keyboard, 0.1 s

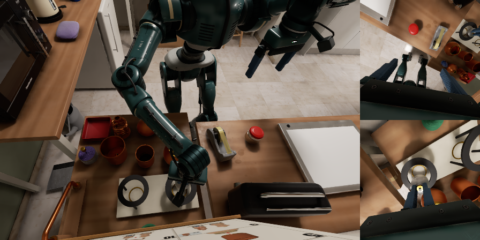R 74 593 144, 0 100 1, -99 -1 14, 15. L 297 311 413, 0 100 0, -93 0 -38, 110. Base. Camera 732, 9 83 55, 99 -10 0

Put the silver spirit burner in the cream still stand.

R> f5 s2 x7
